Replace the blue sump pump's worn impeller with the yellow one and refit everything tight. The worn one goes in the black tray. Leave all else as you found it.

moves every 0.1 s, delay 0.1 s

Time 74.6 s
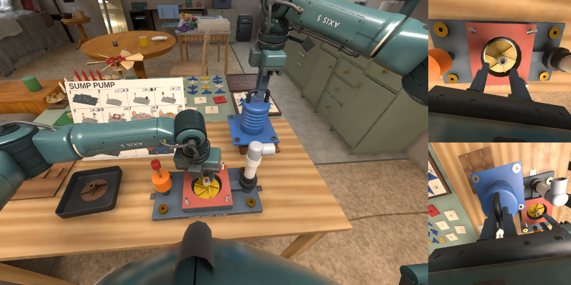C544 R531564366499600506507506400013e582524310 L489610324507599515599496484040e412555300

R454490483506500501500 L460505468507509500500
R457494479506499501500 L460514471507509500500
R461497476506499500500 L461523478506508500500
R465502473505500500500 L465529488506507500500
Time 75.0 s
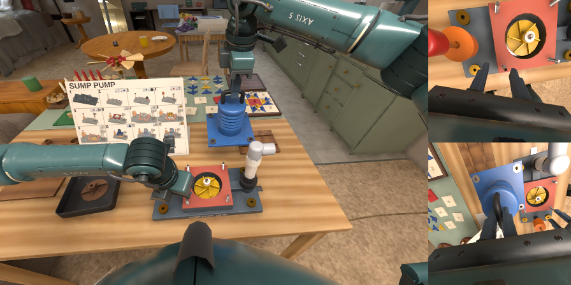C544 R511563360498599514507514401013e574522312 L473612311511596525595497470040e393555288

R470507470504500500500 L471530499506507500500
R476512468 L481523503504505500500
R482515468500500500500 L491511502
R487515468498500500500
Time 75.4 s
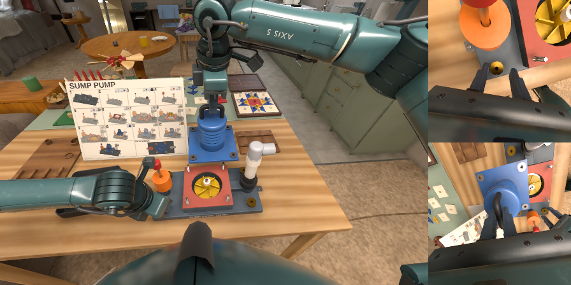C544 R497569346498598519507519402013e569523314 L460625310514594532592500461040e381558274

R491514468496500500500
R496512469495500500500
R501509473494500499500
R503506479493500499500
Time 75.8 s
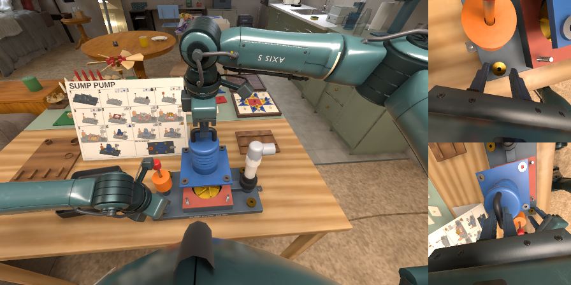C544 R493576334498599513507513401013e568526314 L460625310514594531592500461040e381558274

R503503484494500499500
R502500490496500500500
R501497495
hold
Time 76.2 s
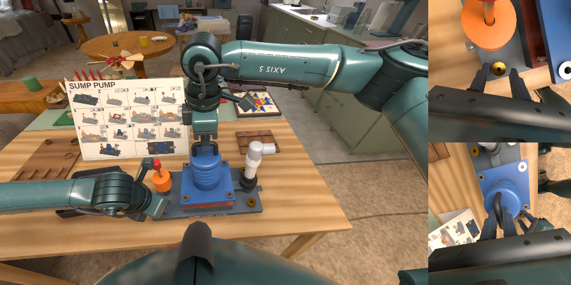C544 R494580327500600505507505400013e569529315 L460625310514594531592500461040e381558274

hold
hold
hold
R500495499499500500500
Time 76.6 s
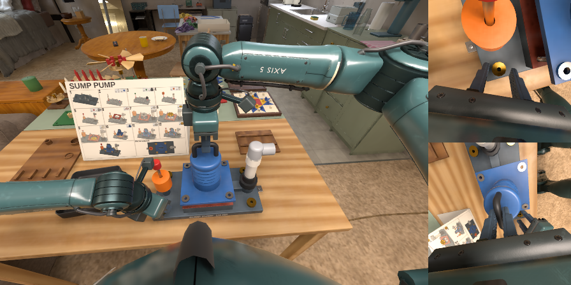C544 R494580327499600504507505400013e569529315 L460625310514594531592500461040e381558274

R501496500
hold
hold
hold
